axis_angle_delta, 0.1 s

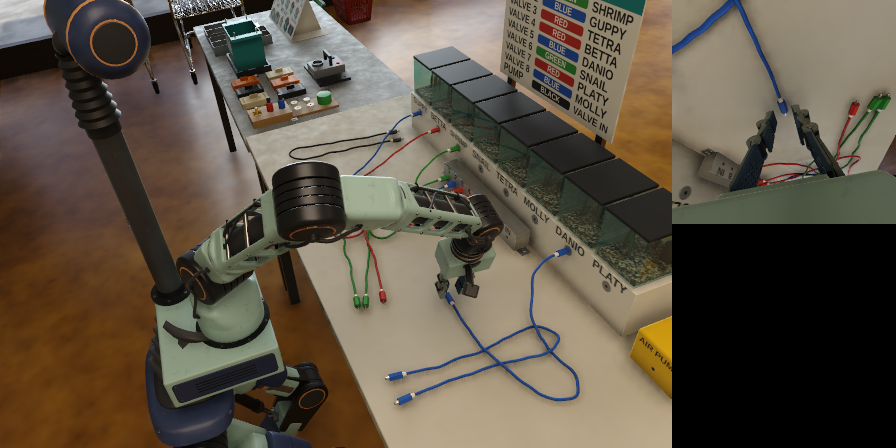R 488 -59 51, 3 35 -94, -100 9 0, 30. Base. Camera 75 -794 929, 18 75 -63, 94 -32 -10

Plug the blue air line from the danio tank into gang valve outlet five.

position: 0.0 -0.2 -1.1; rotation: -0.22 -0.15 0.96 1.1
